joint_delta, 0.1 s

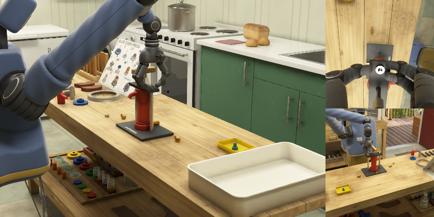R joints 140 29 -118 117 -69 38 -9, 630 -103 212, -1 0 -100, -100 -6 1, 27, tips 0 -28 159, 15 22 160, -15 23 160. Torso joints 447. Camera -332 -1966 742, 46 84 -28, 88 -48 0

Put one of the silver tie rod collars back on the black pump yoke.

R520498495487493522483506t500499499i500505500m500504500
